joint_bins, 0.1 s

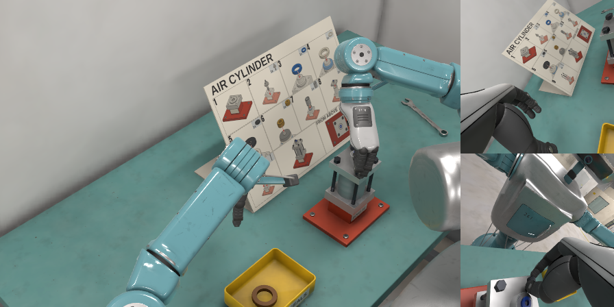R joints 117 21 -79 76 134 -106 -83, 482 -81 170, 1 -1 -100, -87 49 -1, 0, tips 15 36 124, 16 59 125, 6 44 70. L joints 116 54 -72 120 80 -86 50, 526 190 172, 0 0 -100, -96 28 0, 57, tips 15 -10 124, 21 -83 126, 4 -83 125. Torso joints 149. Base. Camera -159 616 1005, 64 -40 -66, -52 -85 0

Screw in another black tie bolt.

131 144 124 149 121 157 168 0 128 128 128 128 128 128 128 128 127 127 128 128 128 127 129 128 154 128 128 128 128 128 128 128 128 128 129 128 128 128
